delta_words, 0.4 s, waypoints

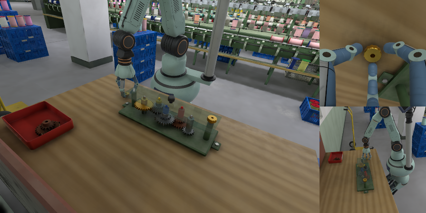R -138 422 745, 0 100 0, 79 0 -62, 41, tips 0 -28 146, 26 15 146, -24 14 147. Base. Camera 446, 4 55 83, 100 -8 0

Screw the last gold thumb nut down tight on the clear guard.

R down 5 close 16t500509501i493496501m508495500 B500500500
